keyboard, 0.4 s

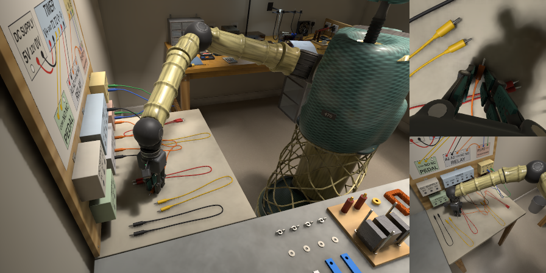R -159 658 579, 0 100 0, -94 0 35, 23. Base. Camera 676, 2 61 80, 100 -3 0

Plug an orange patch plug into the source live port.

> w1 x23
